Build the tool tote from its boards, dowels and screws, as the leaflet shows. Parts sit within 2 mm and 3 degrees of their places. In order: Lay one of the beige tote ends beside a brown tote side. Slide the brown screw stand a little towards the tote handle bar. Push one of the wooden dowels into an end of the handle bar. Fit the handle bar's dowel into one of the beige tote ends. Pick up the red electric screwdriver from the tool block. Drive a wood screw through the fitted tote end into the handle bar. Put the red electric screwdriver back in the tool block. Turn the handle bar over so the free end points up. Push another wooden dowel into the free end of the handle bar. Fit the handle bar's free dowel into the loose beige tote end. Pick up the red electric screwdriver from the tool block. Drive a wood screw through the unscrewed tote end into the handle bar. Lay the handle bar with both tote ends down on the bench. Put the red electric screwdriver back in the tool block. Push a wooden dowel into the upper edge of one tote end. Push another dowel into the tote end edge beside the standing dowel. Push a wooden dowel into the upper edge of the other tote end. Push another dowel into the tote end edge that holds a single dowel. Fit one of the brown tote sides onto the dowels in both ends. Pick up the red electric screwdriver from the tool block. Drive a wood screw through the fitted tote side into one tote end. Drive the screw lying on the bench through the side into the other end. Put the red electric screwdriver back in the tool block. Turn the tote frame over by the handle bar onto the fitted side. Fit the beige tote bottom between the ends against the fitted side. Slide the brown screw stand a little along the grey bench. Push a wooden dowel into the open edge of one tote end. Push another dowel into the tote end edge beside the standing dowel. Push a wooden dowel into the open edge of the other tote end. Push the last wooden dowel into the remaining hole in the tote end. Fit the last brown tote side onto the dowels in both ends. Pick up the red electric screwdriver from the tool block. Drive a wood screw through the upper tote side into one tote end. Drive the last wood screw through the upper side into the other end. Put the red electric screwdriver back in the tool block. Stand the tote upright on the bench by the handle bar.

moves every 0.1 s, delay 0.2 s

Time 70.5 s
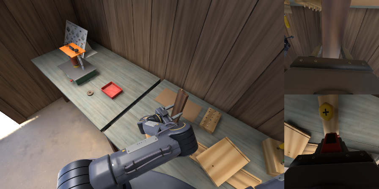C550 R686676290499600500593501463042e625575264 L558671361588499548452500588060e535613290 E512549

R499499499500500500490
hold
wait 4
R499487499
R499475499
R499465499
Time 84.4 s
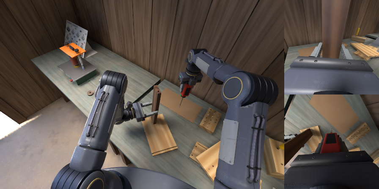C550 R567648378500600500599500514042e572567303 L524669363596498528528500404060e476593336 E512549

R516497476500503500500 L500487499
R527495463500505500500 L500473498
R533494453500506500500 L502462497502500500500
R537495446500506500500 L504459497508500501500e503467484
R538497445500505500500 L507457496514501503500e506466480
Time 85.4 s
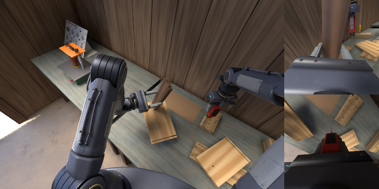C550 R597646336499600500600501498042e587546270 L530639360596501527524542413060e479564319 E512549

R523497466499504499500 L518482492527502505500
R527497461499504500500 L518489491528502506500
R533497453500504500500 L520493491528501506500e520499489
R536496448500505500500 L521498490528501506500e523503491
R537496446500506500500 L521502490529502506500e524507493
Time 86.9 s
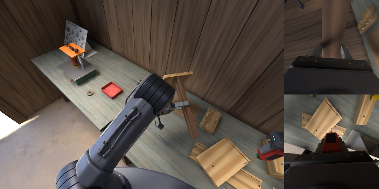C550 R631645289500600500598500479042e590539241 L562646347598499518492589545060e514575305 E512549

L519520491530501505500
L518519491530501505500
L517517491530502505500
L515515493530501505500e521524481
L514512493530501505500
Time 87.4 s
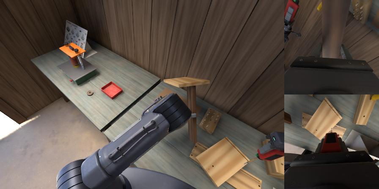C550 R631645289500600500598500479042e589539241 L573657343599500515487552585060e526589298 E512549

L514510493529501505500
L512508495526501504500
L509508495522501503500
L504511497514501501500
L500514499505500500500
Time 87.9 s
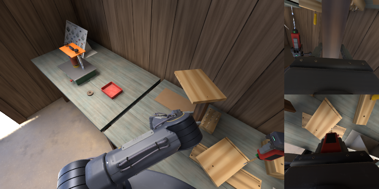C550 R631645289500600500598500479042e589539241 L580664340599501513487504599060e534599289 E512549

L498510500
hold
hold
hold
hold
R498498500
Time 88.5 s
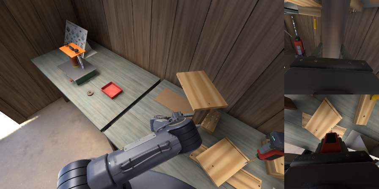C550 R631645289500600500598500479042e589539241 L580668340599501513487501599060e535603289 E512549

hold
hold
L499498499
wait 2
L499502499503500499500
L498506500503499499500
L498507500
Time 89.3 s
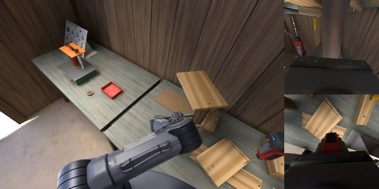C550 R631645289500600500598500479042e590539241 L581669340599501513487500599060e535604289 E512549

L499504499
L499501499
hold
hold
L499501499502500500500
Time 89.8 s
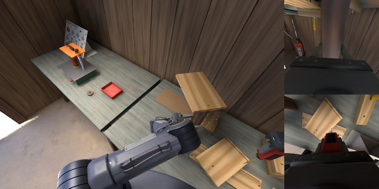C550 R631645289500600500598500479042e590539241 L580671340599500514486500599060e535606290 E512549

hold
hold
R492489505
R485478512
R479466518
R476457522
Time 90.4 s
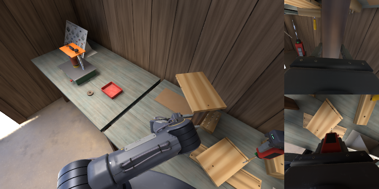C550 R628641292500600500598500479042e588539239 L580671340599500514486499599060e535606290 E512549

R473452524
R471449526
R470449526
R470448526
R472451525
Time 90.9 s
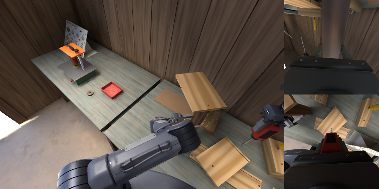C550 R615616305500600500598500479042e586538234 L581671340599500514486499599060e535606290 E512549

R474456523
R477463520501500500500
R479469517
R478469519
R473463524
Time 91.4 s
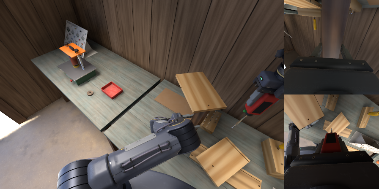C550 R602595316500600500598500479042e586537239 L581671340599500514486499599060e535606290 E512549

R468462529
R464465532
R463478532
R467494528
R478507518
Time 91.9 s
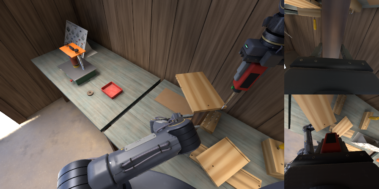C550 R586579332500600500598500479042e583539255 L581671340599500514486499599060e535606290 E512549

R490512507
R497508501
hold
hold
hold
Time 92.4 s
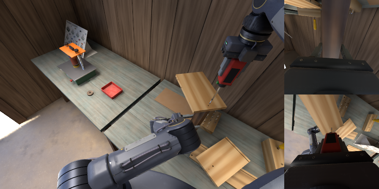C550 R580583337500600500598500479042e581539260 L581671340599500514486499599060e535606290 E512549

R499502498
R499505498
R499505498
R498503499
R498501499
hold
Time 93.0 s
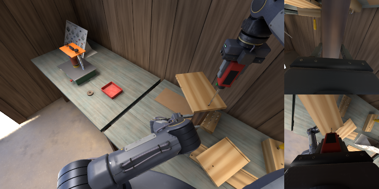C550 R580585337500600500598500479042e582539259 L581671340599500514486499599060e535606290 E512549

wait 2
R499500499
R499505499
R499509499
R498511499
R498511499
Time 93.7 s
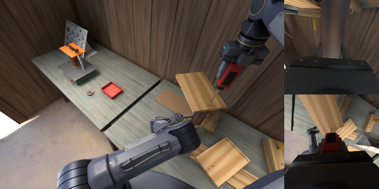C550 R580587337500600500598500479042e582539259 L581671340599500514486499599060e535606290 E512549

R498512499
R499515500
R500515500
R500514500
R500512500
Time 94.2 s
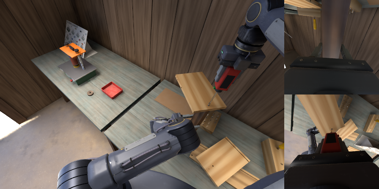C550 R580590337500600502598500480042e583539259 L581671341599500514486499599060e536607291 E512549

R500511500
R500510500
hold
hold
hold
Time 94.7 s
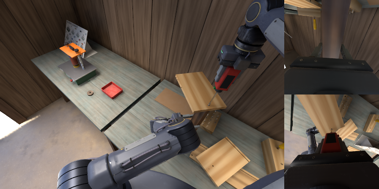C550 R580590337500600501598500480042e582539259 L581671341599500514486499599060e535606291 E512549

R500509500
R500509500
R499510500
hold
hold
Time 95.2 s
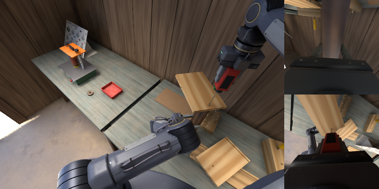C550 R580590337500600500598500480042e582539259 L581671341599500514486499599060e535606291 E512549

R500509500
R500509500
R500510500
hold
hold
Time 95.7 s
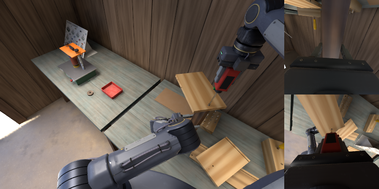C550 R580591337500600500598500480042e582539259 L581671341599500514486499599060e535606291 E512549

R499510500
hold
hold
R500510500
hold
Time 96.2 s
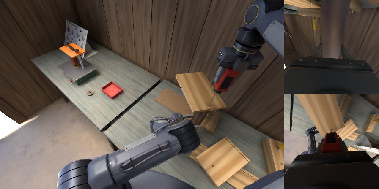C550 R580591337500600500598500480042e582539259 L581671341599500514486499599060e535606291 E512549

hold
R499510500
hold
hold
R500510500
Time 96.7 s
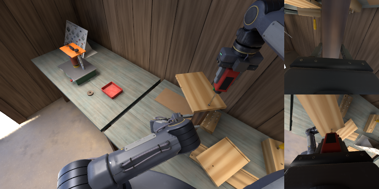C550 R580592337500600500598500480042e583539259 L581671341599500514486499599060e535606291 E512549

hold
hold
R499510500
hold
R500510500
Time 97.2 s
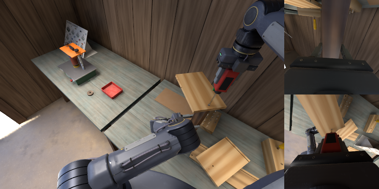C550 R580592337500600500598500480042e583539259 L581671341599500514486499599060e535606291 E512549

R500510500
hold
hold
hold
R500510500
